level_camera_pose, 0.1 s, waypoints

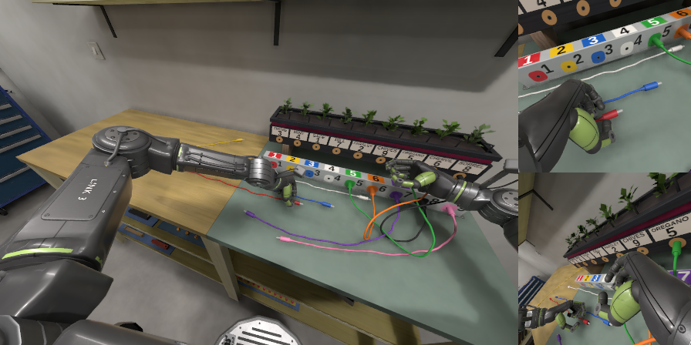R 364 336 364, -96 21 18, 19 1 98, 9, tips 17 30 106, 18 65 108, 6 43 74, -9 40 66, -21 39 59. L 121 486 382, 38 90 -24, -35 -10 -93, 9, tips 18 -30 106, 18 -63 107, 6 -44 74, -10 -40 66, -21 -39 60. Base. Camera 503, 0 68 74, 100 0 0
R591584341404521518519501598009t500500500i500500500m500500500r500500500l500500500 L530621345538590476465490407009t500500500i500500500m500500500r500500500l500500500 B500500500

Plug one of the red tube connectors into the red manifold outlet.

Rr500500499l500501500 L531624346538589476463491408009m500501499r500500499l500500498
